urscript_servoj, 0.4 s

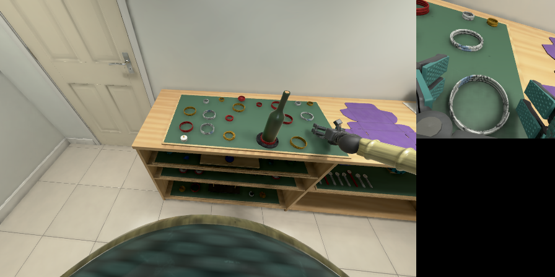R joints 96 75 55 99 2 27 100, 836 -602 44, 88 -10 -46, -11 -99 0, 104. Torso joints 660. Base. Camera 129 5 687, 67 6 -74, 8 -100 0
servoj([1.6776, 1.3091, 0.9631, 1.7246, 0.0302, 0.4689, 1.7471])
rq_move(18)
set_torso([0.660])
set_base([0.000, 0.000, 0.0000])

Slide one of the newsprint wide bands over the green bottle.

servoj([1.6755, 1.3074, 0.9638, 1.7214, 0.0284, 0.4665, 1.7502])
rq_move(68)
set_base([0.000, 0.000, -0.0001])
